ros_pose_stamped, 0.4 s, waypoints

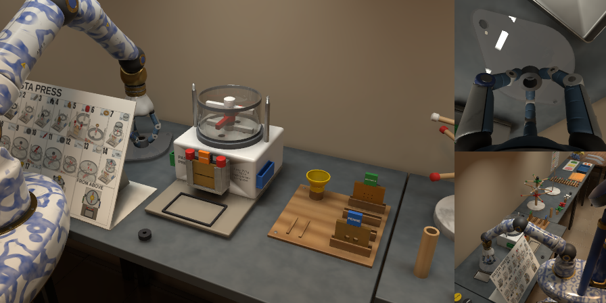R 622 -46 35, 0 0 -100, 99 -14 0, 32, tips 0 -23 145, 20 12 145, -21 13 145. Base. Camera -490 -583 654, 85 21 -48, 23 -97 -2
pose: {position: {x: 0.6220, y: -0.0465, z: 0.0354}, orientation: {x: -0.754, y: -0.656, z: 0.000, w: 0.002}}
gripper: {position: 0.0315}
thumb: {thumb_x: 0.0000, thumb_y: -0.0232, thumb_z: 0.1452}
index: {index_x: 0.0204, index_y: 0.0121, index_z: 0.1454}
middle: {middle_x: -0.0209, middle_y: 0.0125, middle_z: 0.1454}
base: {forward: 0.0000, left: 0.0000, turn_left: 0.000}

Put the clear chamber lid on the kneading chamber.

pose: {position: {x: 0.5957, y: -0.0613, z: 0.1486}, orientation: {x: -0.610, y: -0.793, z: 0.001, w: 0.004}}
gripper: {position: 0.0169}
thumb: {thumb_x: 0.0000, thumb_y: -0.0026, thumb_z: 0.1349}
index: {index_x: -0.0063, index_y: -0.0046, index_z: 0.1289}
middle: {middle_x: 0.0051, middle_y: -0.0045, middle_z: 0.1294}
base: {forward: 0.0000, left: -0.0001, turn_left: 0.000}
